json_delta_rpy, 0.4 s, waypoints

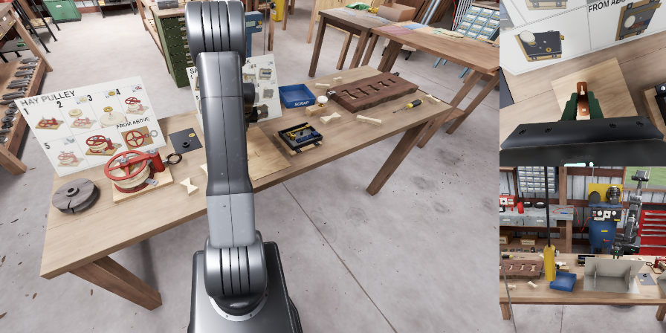R 667 -76 69, 33 2 -94, 6 -100 0, 19. Base. Camera -89 -10 663, 66 -9 -74, -13 -99 0

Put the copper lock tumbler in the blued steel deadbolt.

{"arm": {"position": {"x": -14.8, "y": -89.1, "z": 27.8}, "rotation": {"roll": 2.0, "pitch": 0.7, "yaw": -23.4}, "grip": 0.00}}
